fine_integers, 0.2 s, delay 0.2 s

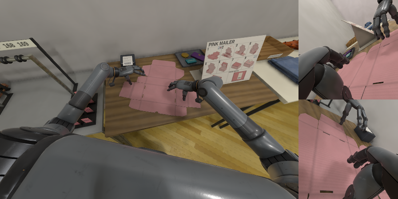R 525 -88 834, 8 14 -99, 44 88 16, 96, tips 17 -13 122, 29 106 123, 6 107 124, -18 107 121. L 590 200 852, 27 -44 -86, -49 70 -52, 96, tips 17 13 122, 29 -105 124, 6 -108 125, -18 -108 121. Base. Head 12 58. Camera 117 13 1370, 52 11 -85, 20 -98 0
52497,-8796,83431,7090,30019,2442,9600,1673,-1307,12175,2909,10629,12332,560,10687,12437,-1801,10726,12121,58953,19995,85185,-8654,27755,-7863,9600,1735,1284,12193,2896,-10505,12382,560,-10775,12496,-1805,-10757,12080,0,0,0,2016,10124

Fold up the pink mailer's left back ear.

52971,-3546,83725,3262,31259,1341,9600,1650,-1290,12179,2940,10635,12371,560,10724,12438,-1800,10722,12125,64093,19567,87055,-5846,27438,-10821,9600,1785,1295,12199,2921,-10662,12360,560,-10757,12499,-1822,-10737,12086,-1,0,-3,2016,10124
